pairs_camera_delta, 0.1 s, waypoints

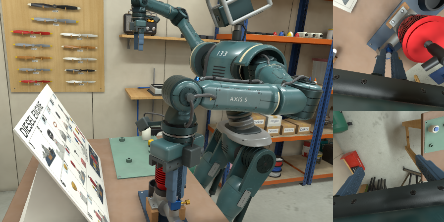R -135 -304 1248, -5 96 26, 29 26 -92, 110. L 18 168 534, -5 97 25, 70 -15 70, 13. Base. Camera 403, 5 -96 -26

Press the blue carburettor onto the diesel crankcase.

R: position x=+0 y=+0 z=+0 | L: position x=+0 y=+2 z=+1 rotation rx=+0.1 ry=+0.6 rz=+0.0 grip=-12 | base forward=+0 left=-1 turn_left=+0.0
